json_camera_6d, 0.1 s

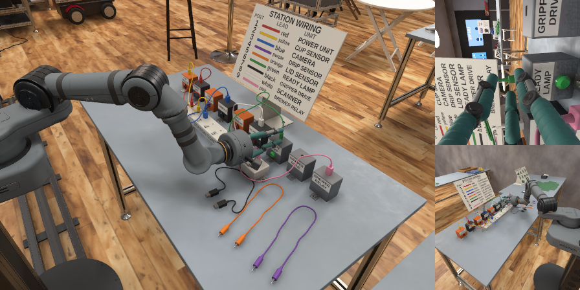R 189 -31 984, 82 -24 52, 28 96 0, 30. Base. Camera 694, 0 -78 -62
{"arm": {"position": [0.189, -0.031, 0.984], "rotation": [0.502, -0.145, -0.853, 0.278, 0.961, 0.000], "gripper": 0.030}, "base": [0.000, 0.000, 0.000]}

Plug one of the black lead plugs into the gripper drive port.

{"arm": {"position": [0.161, -0.047, 0.948], "rotation": [0.498, -0.152, -0.854, 0.261, 0.965, -0.019], "gripper": 0.046}, "base": [0.000, 0.000, 0.000]}
